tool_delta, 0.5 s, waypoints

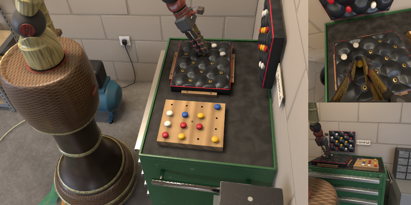R 121 851 1069, 45 87 -18, -36 0 -93, 22. Camera 899, -8 74 67, 99 11 0

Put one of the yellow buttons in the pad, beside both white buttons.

R497500506500500500515
